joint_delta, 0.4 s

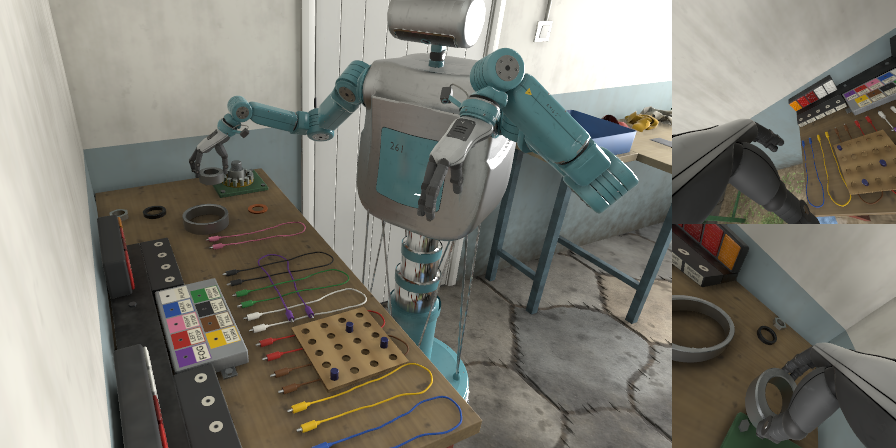R joints -26 40 55 107 46 -73 8, 280 -637 942, 0 0 -100, 83 -56 0, 71, tips 16 7 125, 21 93 127, 4 93 125. L joints 83 50 -42 113 65 -107 46, 489 264 1215, 0 0 -100, -100 0 0, 96, tips 15 12 123, 21 -106 124, 4 -106 125. Torso joints 355. Base. Camera 1197 582 1578, -69 -53 -49, -62 78 3

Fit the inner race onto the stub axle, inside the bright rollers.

R408453694558610420413485t502542491i499477500m501479497 L499501500501500501500500 B500500500
